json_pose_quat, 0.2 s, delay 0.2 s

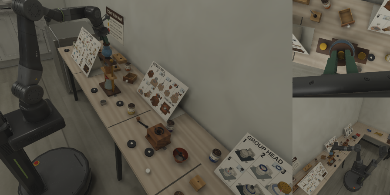R 644 98 432, 37 6 -93, 16 -99 0, 16. Base. Camera -25 -1016 982, 55 54 -64, 74 -67 7
{"arm": {"position": [0.644, 0.098, 0.432], "rotation": [0.017, -0.978, -0.081, -0.193], "gripper": 0.016}, "base": [0.000, 0.000, 0.000]}

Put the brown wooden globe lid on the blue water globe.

{"arm": {"position": [0.644, 0.098, 0.416], "rotation": [0.014, -0.978, -0.084, -0.189], "gripper": 0.000}}
